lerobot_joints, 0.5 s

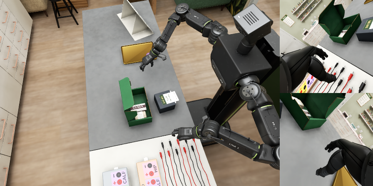R joints 87 71 -104 119 49 -49 48, 503 -271 87, 5 -6 -100, 97 26 3, 65, tips 12 1 104, 20 78 105, 5 78 105, -8 34 55, -17 33 50. L joints 39 89 -42 132 68 -51 29, 441 292 171, 8 -3 -100, -94 34 -9, 60, tips 12 -3 104, 20 -76 105, 5 -75 105, -8 -34 56, -18 -33 50. Torso joints 692. Base. Camera 679 547 1156, -6 -50 -86, -98 20 -4
{"right_j1.pos": 86.8, "right_j2.pos": 70.8, "right_j3.pos": -103.8, "right_j4.pos": 118.6, "right_j5.pos": 48.8, "right_j6.pos": -48.7, "right_j7.pos": 48.4, "right_grip.pos": 80, "right_thumb_x.pos": 12.5, "right_thumb_y.pos": 0.5, "right_thumb_z.pos": 104.3, "right_index_x.pos": 20.1, "right_index_y.pos": 77.6, "right_index_z.pos": 105.2, "right_middle_x.pos": 4.9, "right_middle_y.pos": 78.1, "right_middle_z.pos": 105.1, "right_ring_x.pos": -8.1, "right_ring_y.pos": 34.2, "right_ring_z.pos": 55.1, "right_little_x.pos": -17.3, "right_little_y.pos": 33.1, "right_little_z.pos": 50.2, "left_j1.pos": 39.3, "left_j2.pos": 88.8, "left_j3.pos": -41.5, "left_j4.pos": 131.6, "left_j5.pos": 68.4, "left_j6.pos": -50.6, "left_j7.pos": 29.4, "left_grip.pos": 74, "left_thumb_x.pos": 12.5, "left_thumb_y.pos": -3.3, "left_thumb_z.pos": 104.4, "left_index_x.pos": 19.7, "left_index_y.pos": -75.6, "left_index_z.pos": 105.5, "left_middle_x.pos": 5.3, "left_middle_y.pos": -75.4, "left_middle_z.pos": 105.0, "left_ring_x.pos": -8.3, "left_ring_y.pos": -34.2, "left_ring_z.pos": 55.6, "left_little_x.pos": -17.7, "left_little_y.pos": -32.6, "left_little_z.pos": 49.6, "t1.pos": 692.2, "forward.pos": 0.0, "left.pos": 0.0, "turn_left.pos": 0.0}

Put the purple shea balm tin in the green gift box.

{"right_j1.pos": 84.4, "right_j2.pos": 91.6, "right_j3.pos": -104.8, "right_j4.pos": 114.8, "right_j5.pos": 57.9, "right_j6.pos": -36.4, "right_j7.pos": 15.9, "right_grip.pos": 81, "right_thumb_x.pos": 12.5, "right_thumb_y.pos": 0.3, "right_thumb_z.pos": 104.3, "right_index_x.pos": 20.1, "right_index_y.pos": 77.5, "right_index_z.pos": 105.2, "right_middle_x.pos": 4.9, "right_middle_y.pos": 78.3, "right_middle_z.pos": 105.1, "right_ring_x.pos": -8.1, "right_ring_y.pos": 34.2, "right_ring_z.pos": 54.9, "right_little_x.pos": -17.1, "right_little_y.pos": 33.1, "right_little_z.pos": 50.3, "left_j1.pos": 39.3, "left_j2.pos": 88.7, "left_j3.pos": -41.5, "left_j4.pos": 131.5, "left_j5.pos": 68.4, "left_j6.pos": -50.7, "left_j7.pos": 29.4, "left_grip.pos": 75, "left_thumb_x.pos": 12.5, "left_thumb_y.pos": -3.2, "left_thumb_z.pos": 104.4, "left_index_x.pos": 19.7, "left_index_y.pos": -75.5, "left_index_z.pos": 105.5, "left_middle_x.pos": 5.2, "left_middle_y.pos": -75.4, "left_middle_z.pos": 104.8, "left_ring_x.pos": -8.3, "left_ring_y.pos": -34.3, "left_ring_z.pos": 55.8, "left_little_x.pos": -17.6, "left_little_y.pos": -32.6, "left_little_z.pos": 49.5, "t1.pos": 692.2, "forward.pos": 0.0, "left.pos": 0.0, "turn_left.pos": 0.0}
